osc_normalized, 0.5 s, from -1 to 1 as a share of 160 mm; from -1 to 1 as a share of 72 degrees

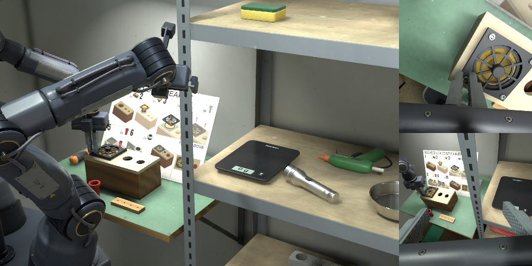R 298 -283 480, 72 48 -50, 51 -86 -9, 110. L 481 218 123, 0 0 -100, 51 -86 0, 8. Base. Camera -610 -1095 876, 72 57 -39, 62 -79 -2

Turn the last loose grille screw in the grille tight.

[0.001, 0.002, 0.000, 0.000, 0.000, 0.000, -1.00, -0.002, 0.002, -0.001, -0.001, -0.003, -0.083, 0.59, 0.000, 0.000, 0.000]
